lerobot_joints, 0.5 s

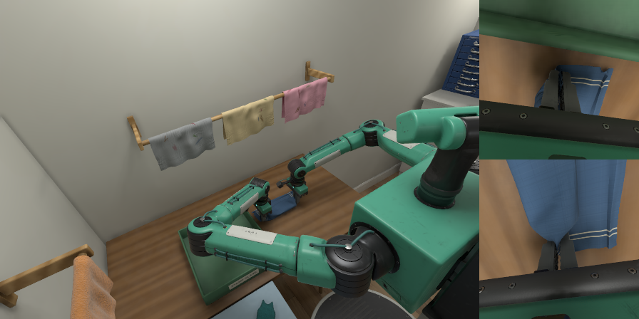R joints 84 17 -103 93 83 -75 -11, 559 -2 801, 0 0 -100, 100 -2 0, 5. L joints 84 43 -104 103 81 -73 -29, 563 201 801, 1 -1 -100, 100 -2 1, 4. Torso joints 594. Base. Camera -103 559 1730, 74 -32 -60, -48 -87 -13
{"right_j1.pos": 83.9, "right_j2.pos": 17.0, "right_j3.pos": -103.3, "right_j4.pos": 92.7, "right_j5.pos": 82.8, "right_j6.pos": -74.9, "right_j7.pos": -11.3, "right_grip.pos": 4, "left_j1.pos": 84.4, "left_j2.pos": 42.6, "left_j3.pos": -104.2, "left_j4.pos": 103.3, "left_j5.pos": 81.0, "left_j6.pos": -72.9, "left_j7.pos": -28.8, "left_grip.pos": 4, "t1.pos": 594.0, "forward.pos": 0.0, "left.pos": 0.0, "turn_left.pos": 0.0}

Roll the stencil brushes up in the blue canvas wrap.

{"right_j1.pos": 83.8, "right_j2.pos": 17.0, "right_j3.pos": -103.4, "right_j4.pos": 92.7, "right_j5.pos": 82.8, "right_j6.pos": -74.9, "right_j7.pos": -11.4, "right_grip.pos": 16, "left_j1.pos": 84.3, "left_j2.pos": 42.6, "left_j3.pos": -104.2, "left_j4.pos": 103.2, "left_j5.pos": 81.0, "left_j6.pos": -72.8, "left_j7.pos": -28.9, "left_grip.pos": 14, "t1.pos": 594.0, "forward.pos": 0.0, "left.pos": 0.0, "turn_left.pos": 0.0}
